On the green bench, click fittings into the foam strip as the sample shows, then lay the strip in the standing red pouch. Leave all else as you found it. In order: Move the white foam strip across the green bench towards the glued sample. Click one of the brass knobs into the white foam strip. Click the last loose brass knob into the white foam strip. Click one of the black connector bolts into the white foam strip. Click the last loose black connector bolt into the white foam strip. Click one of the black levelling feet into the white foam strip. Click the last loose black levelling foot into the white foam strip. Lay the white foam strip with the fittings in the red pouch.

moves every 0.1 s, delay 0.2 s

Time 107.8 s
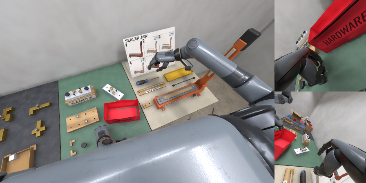C561 R524622358460591505409459511024t516519623i526573625m506544575r487540567e611582280 L452670270482598490548500412044t517483624i526423625m506423625r487460566e391599223

Lt500495500i500502500m500503500
Lt500493500i500505500m500505500
Lt500493500m500505500
Lt500495500i500505500m500505500
Lt500496500i500504500m500505500
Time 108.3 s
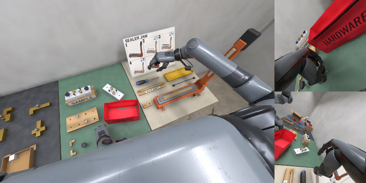C561 R524622358460591505409459511024t516519623i526573625m506544575r487540567e611582280 L452670270482598490548500412032t517476624i526428624m506428625r487460566e391599223

Lt500496500i500504500m500506500
Lt500496500i500504500m500506500
Lt500496500i500504500m500506500
Lt500501499i500504500m500501499
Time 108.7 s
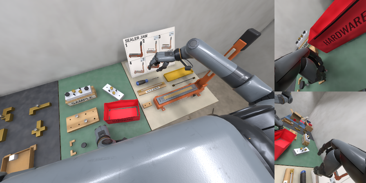C561 R524622358460591505409459511024t516519623i526573625m506544575r487540567e611582280 L452670270482598490548500412023t517473624i525432624m506434625r487460566e391599223

Lt500501499i500505500
Lt500495499i500501500m500503499
Lt501487498i500502499m500506499r500500499
Lt501485497i500503499m500507498r500500497
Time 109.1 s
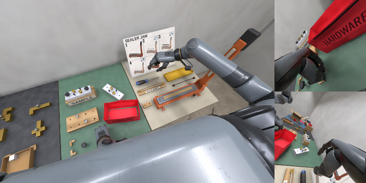C561 R524622358460591505409459511024t516519623i526573625m506544575r487540567e611582280 L452670270482598490548500412022t517474623i525435625m506435624r487460566e391599223

L500499500
L500493500t501488497i500505498r500500497
L500485500m500508497r500500497
L498476503500501500500r500500497
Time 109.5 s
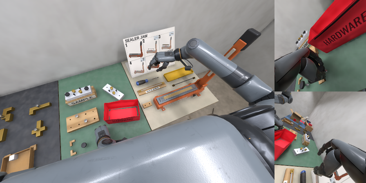C561 R524622358460591505409459511024t516519623i526573625m506544575r487540567e611582280 L452669270482598490548500412020t517471624i525435625m506435625r487460563e390599223

L494468507500502500500e489487503
L486465516500504500500i500504499r500500497e483477506
L480466523500507500500e479469507
L482474521500506500500r500499498e483474504
